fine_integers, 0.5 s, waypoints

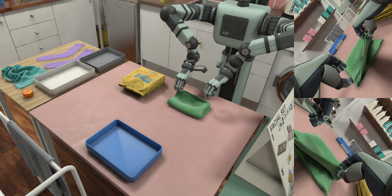R 544 -68 856, 34 3 -94, 93 10 35, 3, tips 13 34 103, 18 50 105, 3 49 105, -11 45 102. L 520 85 881, 17 -6 -98, -94 30 -18, 33, tips 12 -17 104, 18 -62 105, 3 -62 105, -11 -63 102. Base. Camera 1429 415 1534, -63 -51 -59, -63 78 0
54423,-6792,85605,19271,21362,3735,290,1305,3392,10259,1764,4958,10492,338,4926,10522,-1070,4476,10190,52019,8471,88052,-17934,24475,-2229,3262,1217,-1692,10444,1781,-6216,10527,317,-6213,10505,-1062,-6303,10181,0,0,0

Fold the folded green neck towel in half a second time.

54492,-6842,85657,19159,21223,3971,0,1403,4278,9945,1728,4305,10271,338,4525,10322,-1070,4465,10190,52019,8469,88050,-17934,24475,-2226,3282,1230,-1667,10446,1778,-6221,10524,320,-6219,10502,-1059,-6311,10179,2,0,0
